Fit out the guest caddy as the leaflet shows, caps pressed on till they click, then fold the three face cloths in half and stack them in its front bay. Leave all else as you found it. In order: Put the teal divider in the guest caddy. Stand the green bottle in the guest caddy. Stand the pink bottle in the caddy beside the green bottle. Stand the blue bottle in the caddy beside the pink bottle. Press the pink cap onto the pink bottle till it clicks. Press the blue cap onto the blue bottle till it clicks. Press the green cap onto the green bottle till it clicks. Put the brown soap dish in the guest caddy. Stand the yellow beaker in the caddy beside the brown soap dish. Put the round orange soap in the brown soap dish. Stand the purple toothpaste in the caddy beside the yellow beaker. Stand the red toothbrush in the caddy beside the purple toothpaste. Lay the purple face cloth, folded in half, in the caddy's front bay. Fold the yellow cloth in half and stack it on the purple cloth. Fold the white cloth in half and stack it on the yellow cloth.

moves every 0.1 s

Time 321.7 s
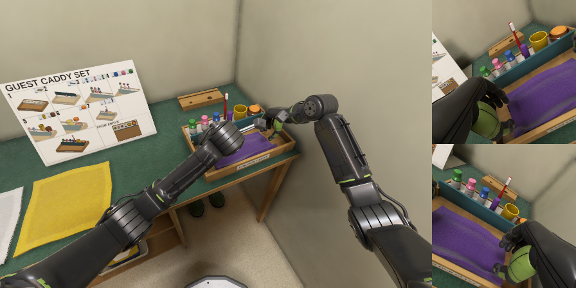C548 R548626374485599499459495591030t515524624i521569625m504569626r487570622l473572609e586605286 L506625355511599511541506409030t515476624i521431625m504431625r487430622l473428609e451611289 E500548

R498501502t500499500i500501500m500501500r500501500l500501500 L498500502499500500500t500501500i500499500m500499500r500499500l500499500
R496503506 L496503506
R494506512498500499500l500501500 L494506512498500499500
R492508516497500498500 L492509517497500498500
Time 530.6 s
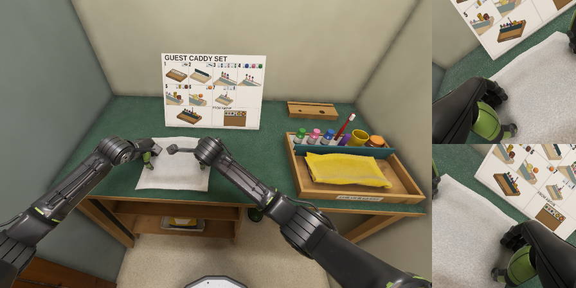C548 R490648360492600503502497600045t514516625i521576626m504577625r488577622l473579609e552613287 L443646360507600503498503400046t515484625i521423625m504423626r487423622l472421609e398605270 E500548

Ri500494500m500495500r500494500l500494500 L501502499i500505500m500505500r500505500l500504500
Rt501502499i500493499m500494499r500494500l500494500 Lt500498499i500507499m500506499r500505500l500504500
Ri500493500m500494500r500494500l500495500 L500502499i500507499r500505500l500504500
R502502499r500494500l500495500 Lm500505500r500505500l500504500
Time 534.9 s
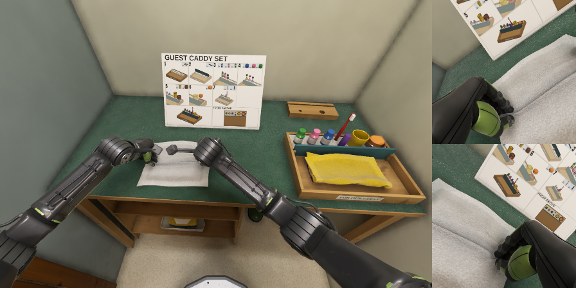C548 R489648360492600504502496600000t514533623i523546624m504549625r488547622l473549609e552614286 L444647360507600504498504400001t516469624i523453624m504453625r487453622l472451610e398605270 E500548

R503498498500500501500 L500498498
R503496499 L500496498499500499500
R503494499500500501500 L500493498500500498500
R502492499500500502500 L500491499
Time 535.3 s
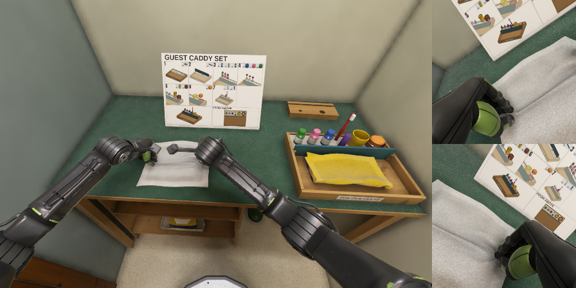C548 R490646359491600504502496600000t514540621i523544624m504545623r488547622l473549609e553614285 L443645360509599504498504400001t516469624i523453624m504453626r487453622l472451610e397605269 E500548

R501492499 L500492499500500499500
R501492499500500502500 L501492499500501498500
R501492499 L501492499
R502492499500500501500t503510497 L501492499500500498500
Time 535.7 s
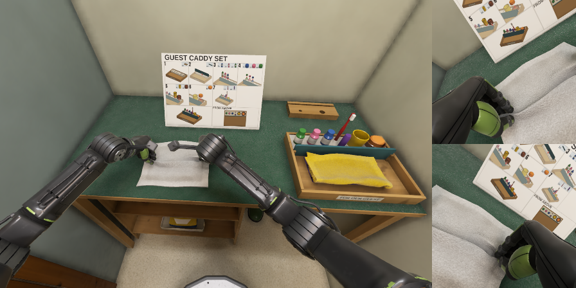C548 R490644359489599504502497600000t514540621i523545624m504545623r488547622l473549609e554614286 L443642360512599504497504400001t516469624i523453624m504453626r487453622l472451610e396604269 E500548

R501492499501500502500 L501492499
R501495499 L501494499
Rt503510496i497495497m500500499r500504500l500504500
hold
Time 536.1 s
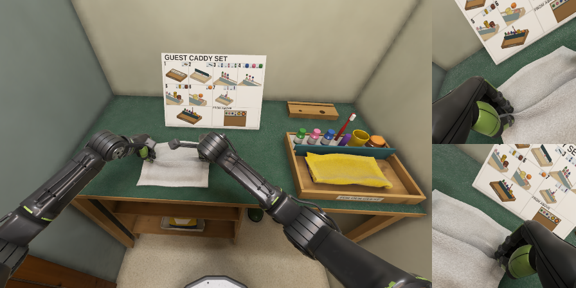C548 R490642359487599504502496600000t514541622i523545624m504546624r488547622l473549609e554614286 L443640360513599504498504400001t516469624i523453624m504453626r487453622l472451610e396603269 E500548

hold
Rt502504498i500499499m500503500r499505501l499505501
Rt502489502i501511502m500510501r499514501l498513502
R501500498500500499500t501476503i502528503m499526502r499526501l499521501
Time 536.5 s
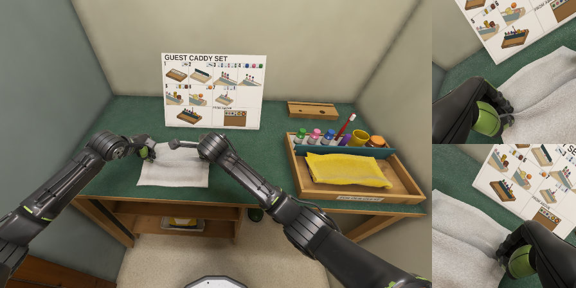C548 R490642359487599504502496600000t514541621i521550625m504550624r487555622l472557610e554614286 L443640360513599504498504400001t516469624i523453624m504453626r487453622l472451610e396603269 E500548

Rt501474503i502525502m500526502r501519499l500521499
R500500498500500499500i499515499r501510499
R500500499500500499500t500493500i499508498m501508499r500505499l501508499
R501500499500500499500m500503499r500504500
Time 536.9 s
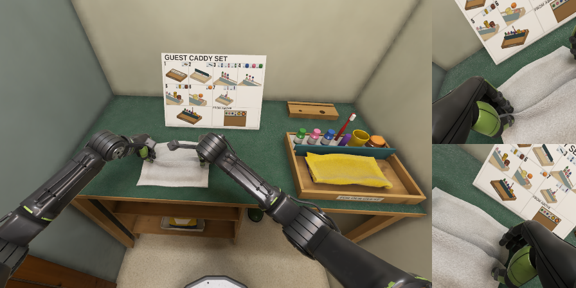C548 R490642359489599504502496600044t515516624i522574626m504576626r488575622l472578609e553614286 L443640360513599504498504400001t516469624i523453624m504453626r487453622l472451610e396603269 E500548

R501499499500500499500i499503500m500501500
R501499498500500499500
R501500498500500499500t500500501
R501500498500500499500
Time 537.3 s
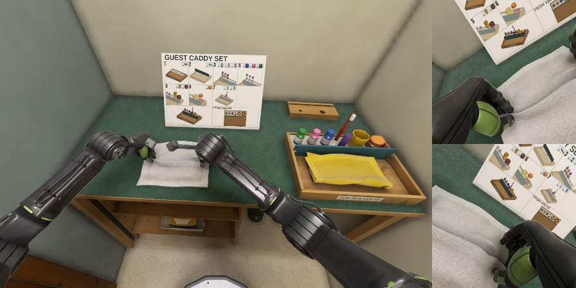C548 R490643358490599504502496600046t515516624i521577626m504577626r488578622l472580609e553614286 L443640360513599504498504400001t516469624i523453624m504453626r487453622l472451610e396603269 E500548

R501500498500500499500
R501500499500500499500
hold
R500499499500500499500
